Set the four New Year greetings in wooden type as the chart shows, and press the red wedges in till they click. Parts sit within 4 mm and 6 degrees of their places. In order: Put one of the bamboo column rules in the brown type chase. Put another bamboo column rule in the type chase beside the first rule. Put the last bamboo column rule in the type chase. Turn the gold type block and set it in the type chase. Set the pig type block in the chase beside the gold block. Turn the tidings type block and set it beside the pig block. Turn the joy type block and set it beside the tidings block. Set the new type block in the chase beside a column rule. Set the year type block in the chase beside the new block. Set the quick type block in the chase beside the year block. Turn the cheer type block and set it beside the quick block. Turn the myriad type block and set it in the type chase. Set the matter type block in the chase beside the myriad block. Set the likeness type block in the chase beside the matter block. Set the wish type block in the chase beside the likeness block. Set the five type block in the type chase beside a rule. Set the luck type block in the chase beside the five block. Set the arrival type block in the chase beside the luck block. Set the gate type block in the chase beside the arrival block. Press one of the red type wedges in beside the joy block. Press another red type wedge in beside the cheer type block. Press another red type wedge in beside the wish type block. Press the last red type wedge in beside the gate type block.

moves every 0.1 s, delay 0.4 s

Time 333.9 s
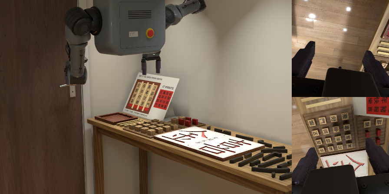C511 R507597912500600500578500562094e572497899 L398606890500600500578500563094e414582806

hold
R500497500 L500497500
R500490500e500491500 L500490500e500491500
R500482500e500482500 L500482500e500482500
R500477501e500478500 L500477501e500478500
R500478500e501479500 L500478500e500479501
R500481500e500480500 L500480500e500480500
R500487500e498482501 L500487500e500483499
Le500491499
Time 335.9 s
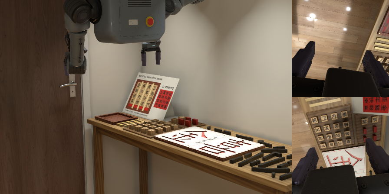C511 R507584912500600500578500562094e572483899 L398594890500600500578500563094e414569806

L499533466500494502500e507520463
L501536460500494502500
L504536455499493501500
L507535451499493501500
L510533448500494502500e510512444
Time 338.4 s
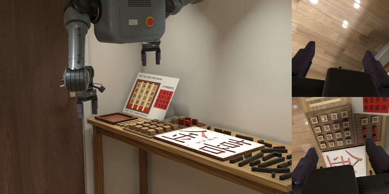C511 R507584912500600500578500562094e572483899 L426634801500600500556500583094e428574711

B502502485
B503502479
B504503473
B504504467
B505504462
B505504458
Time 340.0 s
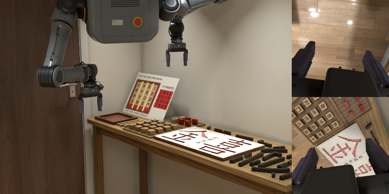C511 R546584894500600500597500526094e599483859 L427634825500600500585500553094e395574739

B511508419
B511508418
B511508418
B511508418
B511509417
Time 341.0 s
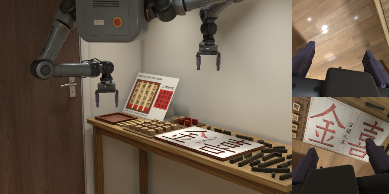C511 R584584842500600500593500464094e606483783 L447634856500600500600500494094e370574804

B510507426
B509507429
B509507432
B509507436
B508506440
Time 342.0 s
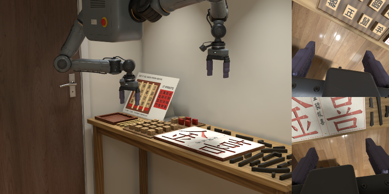C511 R586584784500600500560500420094e573483721 L477634869500600500581500442094e386574867

B504503469
B503503475
B502502481
B501501487
B501501492
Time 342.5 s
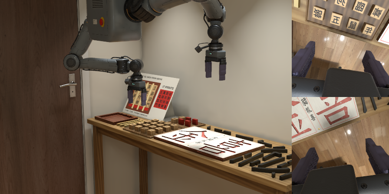C511 R580584768500600500546500411094e556483707 L487634869500600500571500429094e397574883

hold
hold
hold
L500503505
L500507513500500500460
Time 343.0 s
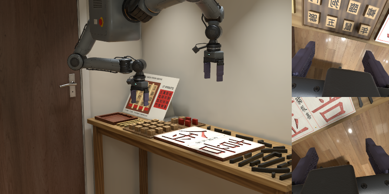C511 R577584762500600500541500409094e549483703 L490634869500600500566500425094e402574888

L499513524500500500460
L500518534500500500460
L499522540500501500500
L499523542
L499523544501501500460
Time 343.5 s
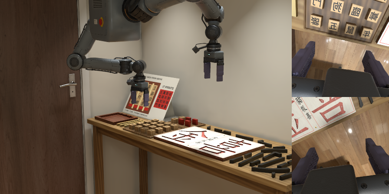C511 R578584762500600500541500409094e549483703 L490636873500600500566500425094e401573886

L500523545501501500460
L500524545501502500467
L499523544
L499523545501501499500
L499523543500501499500
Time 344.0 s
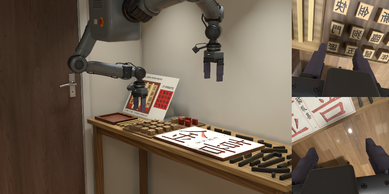C511 R577584762500600500541500409094e549483703 L489649895499600499565500424046e405575866

L499520537500501500500
L500516531501501500500
L499511522
L499507514
L499504507
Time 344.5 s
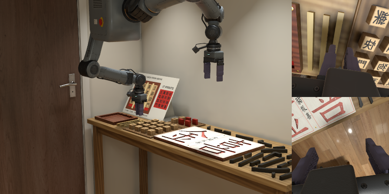C511 R578584762500600500541500409094e549483703 L488662919500600499563499422020e422581863

L500501504
hold
hold
hold
L499509501
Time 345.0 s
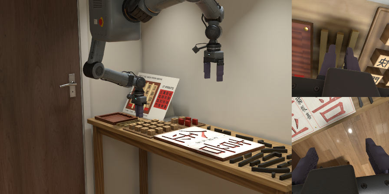C511 R578584762500600500541500409094e549483703 L488667929500600500562500422020e427584869

L497518502
L498518502
L499513501500500500480
L500508500
L501504500
hold
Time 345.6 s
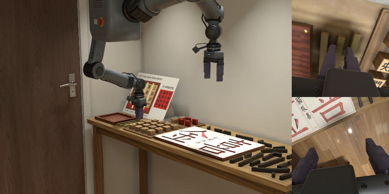C511 R578584762500600500541500409094e549483703 L488670929500600500562500422020e427584871

hold
hold
hold
hold
L500494500
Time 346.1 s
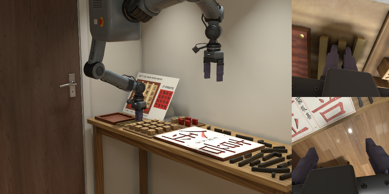C511 R578584762500600500541500409094e549483703 L487675929500600500562500422012e427584873

L498486502
L491481511
L483480522
L475486532
L470495538
L467499540
L468499541
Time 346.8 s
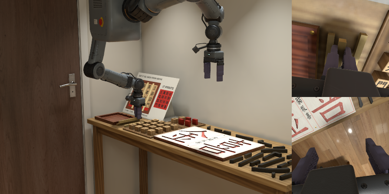C511 R578584762500600500541500409094e549483703 L485668933500600500562500422012e428584870

L468500541
L469500540
L472500537
L476502531e495498528
L483504521
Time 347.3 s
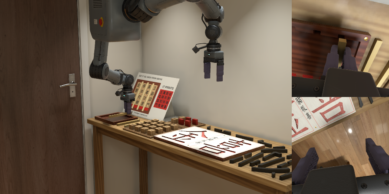C511 R578584762500600500541500409094e549483703 L468666954500600500562500422012e434586875

L489505512
L496505505
L499504501
hold
L500500500
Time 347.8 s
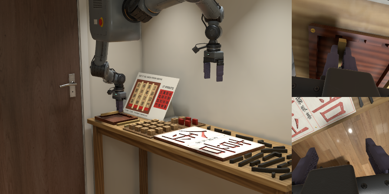C511 R577584762500600500541500409094e549483703 L454667970500600500562500422012e434585890

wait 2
L500504500
L500507500
L500508500
L500507500
L500505500500499500500
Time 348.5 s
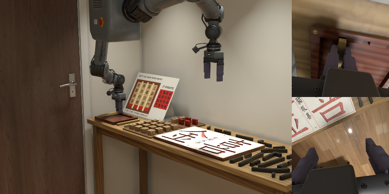C511 R578584762500600500541500409094e549483703 L454669971500600500562500422012e433585891

L500504500
hold
hold
L500501499500500500510
L500501499500500500508
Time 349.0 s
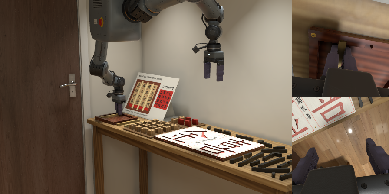C511 R577584762500600500541500409094e549483703 L454672971500600500563500422012e432584893

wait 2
L500500500
hold
L500498501
L500493500
L501487498
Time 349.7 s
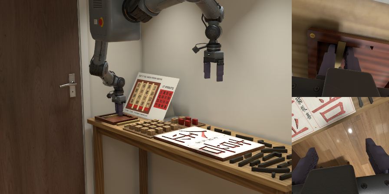C511 R578584762500600500541500409094e549483703 L454673971500600500563500422020e432584893

L507480490
L513476480
L520484468
L524494460
L526499456
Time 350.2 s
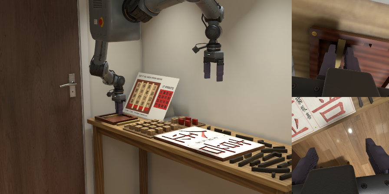C511 R577584762500600500541500409094e549483703 L454670971500600500563500422020e432585892

L528500456
L528501456
L527501456
L527500457
L527500458
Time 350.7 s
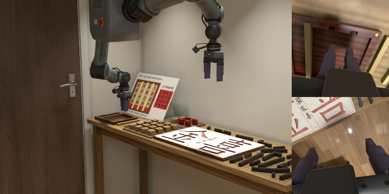C511 R578584762500600500541500409094e549483703 L465663953500600500563500422020e434586874

L524502462
L519504469
L513507480
L507508490
L502506495
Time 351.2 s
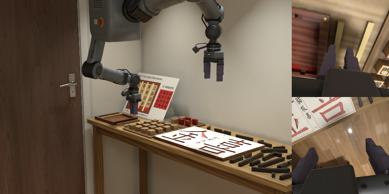C511 R578584762500600500541500409094e549483703 L481663929500600500563500422020e425582865

L500503499
hold
hold
hold
L497500497
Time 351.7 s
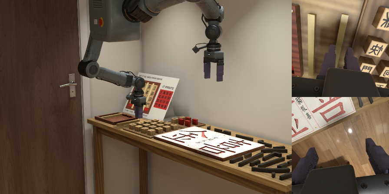C511 R578584762500600500541500409094e549483703 L487666919500600500563500422020e420582867

L493500494
L486499489
L481498485
L476499481
L475499479
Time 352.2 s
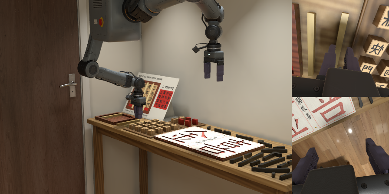C511 R578584762500600500541500409094e549483703 L486666918500600500563500422020e420581866

L479498481
L483498486
L489499491
L493500495
L497500498
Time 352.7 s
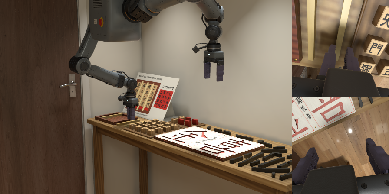C511 R577584762500600500541500409094e549483703 L475665908500600500563500422020e409576860

hold
hold
hold
L499496499
L497491498
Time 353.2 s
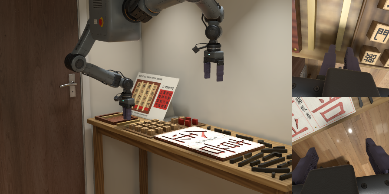C511 R577584762500600500541500409094e549483703 L470665905500600500563500422020e404572857

Le493497506
L500498499e490499518
Le491499520
L499499499500500500540e492499518
L496489497500500500540e492496504
L492476494500500500540e494492484
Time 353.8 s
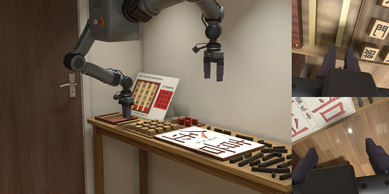C511 R578584762500600500541500409094e549483703 L469663904500600500563500422020e402571857

L491472491499500500540e498490474
L491475492499500500532e502491472
L494481496e503495478
L495488497e503497485
L498494499e502498491
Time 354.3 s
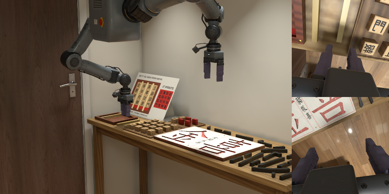C511 R577584762500600500541500409094e549483703 L468657903500600500563500422038e397569861

L499497499e501499495
Le500500498
L500500500
hold
hold
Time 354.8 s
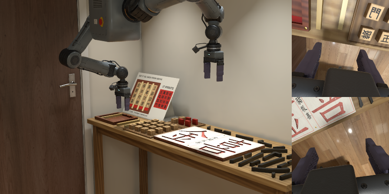C511 R577584762500600500541500409094e549483703 L464648900500600500563500422070e398565851

L504503503
L510508508500500500460
L519515515500500500460
L525520520500500500460
L531523524
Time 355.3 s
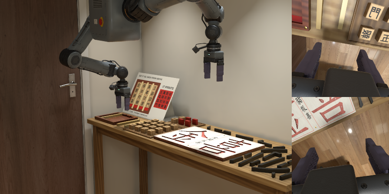C511 R578584762500600500541500409094e549483703 L464647900500600500563500422070e399565850

L532525524501500500460
L528523522501500500471
L522518519
L517513513
L511508508
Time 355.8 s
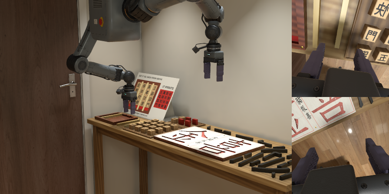C511 R577584762500600500541500409094e549483703 L475657909500600499563500422051e408575861

L505504504
hold
hold
L500500500
hold
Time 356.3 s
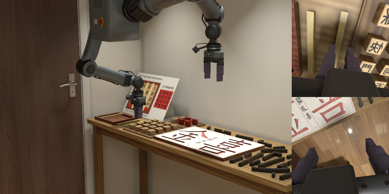C511 R578584762500600500541500409094e549483703 L487666918500600500563500422022e417581873

hold
L499504501
L498508502
L498509502
L499509501
L499507501
L499506501
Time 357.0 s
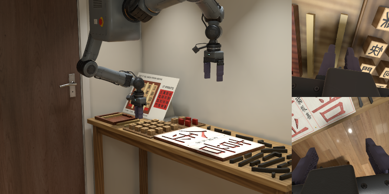C511 R578584762500600500541500409094e549483703 L487667919500600500563500422022e417581874

L500509500
L501511499500500500478
L500508500
L500504501
hold
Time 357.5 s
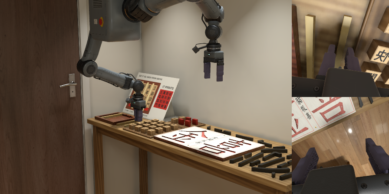C511 R577584762500600500541500409094e549483703 L486671919500600500563500422022e417581877

hold
hold
hold
hold
hold
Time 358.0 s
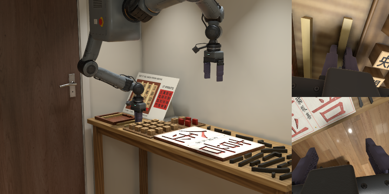C511 R578584762500600500541500409094e549483703 L487675919500600500563500422013e417581879

L500494500
L499488501
L491484510
L481484521
L473490530
L470496534
L469499536
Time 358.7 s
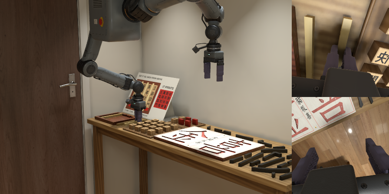C511 R578584762500600500541500409094e549483703 L486671920500600500563500422012e417581878

L468500536500500500500
L468500536
L469500535
L474500530
L479501524
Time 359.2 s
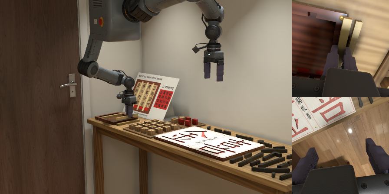C511 R578584762500600500541500409094e549483703 L472668935500600500563500422012e418582875

L486501517
L491501511
L496502504
L499502500
L500501500
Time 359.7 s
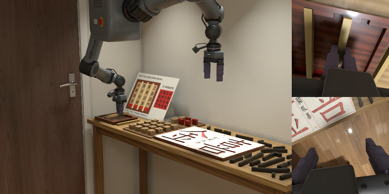C511 R577584762500600500541500409094e549483703 L456668954500600500563500422012e419582884

hold
L500500500
hold
L500501500
L500504500
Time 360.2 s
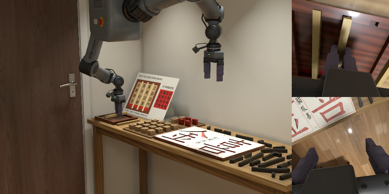C511 R578584762500600500541500409094e549483703 L454669955500600500563500422012e418581886

L499507500
L499508500
L500507500
L500505500
L500504500
hold
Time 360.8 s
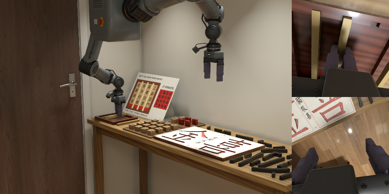C511 R578584762500600500541500409094e549483703 L454670955500600500563500422012e418581887

hold
L500501500500500500510
L500501500500500500508
hold
hold
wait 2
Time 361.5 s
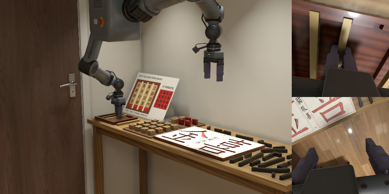C511 R578584762500600500541500409094e549483703 L454673955500600500563500422012e417581888

L500498500
L500492500
L502486498500500500527
L514481491
L527481481
